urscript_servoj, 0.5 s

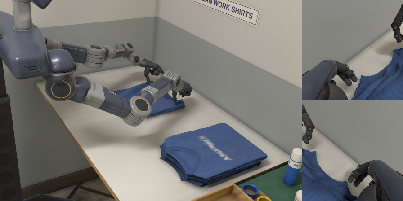R joints 18 67 -65 48 61 -40 7, 739 -74 854, 17 25 -95, 93 29 24, 42, tips 15 18 125, 24 76 126, 6 75 125, -10 40 66, -21 39 59. L joints -23 80 96 49 -35 -55 -63, 739 133 854, 17 -25 -95, -93 27 -24, 42, tips 15 -18 124, 24 -75 126, 6 -75 125, -10 -40 66, -21 -39 59. Torso joints 509. Base. Camera -310 -1312 1692, 51 72 -47, 83 -55 7
servoj([0.3144, 1.1651, -1.1262, 0.8417, 1.0647, -0.6917, 0.1262]) # right
rq_move(144) # right
set_thumb([0.015, 0.018, 0.125]) # right
set_index([0.024, 0.076, 0.126]) # right
set_middle([0.006, 0.075, 0.125]) # right
set_ring([-0.010, 0.040, 0.066]) # right
set_little([-0.021, 0.039, 0.059]) # right
servoj([-0.3974, 1.3997, 1.6832, 0.8569, -0.6125, -0.9665, -1.1006]) # left
rq_move(143) # left
set_thumb([0.015, -0.018, 0.124]) # left
set_index([0.024, -0.075, 0.126]) # left
set_middle([0.006, -0.075, 0.125]) # left
set_ring([-0.010, -0.040, 0.066]) # left
set_little([-0.021, -0.039, 0.059]) # left
set_torso([0.509])
set_base([0.000, 0.000, 0.0000])

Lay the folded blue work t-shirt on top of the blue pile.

servoj([0.3108, 1.1575, -1.1185, 0.8321, 1.0266, -0.6042, 0.1098]) # right
set_index([0.023, 0.075, 0.125]) # right
set_little([-0.021, 0.040, 0.059]) # right
servoj([-0.3924, 1.3941, 1.6909, 0.8489, -0.5167, -0.9170, -1.2002]) # left
set_thumb([0.015, -0.018, 0.125]) # left
set_middle([0.006, -0.076, 0.125]) # left
set_little([-0.021, -0.039, 0.060]) # left
set_base([0.000, 0.000, -0.0001])
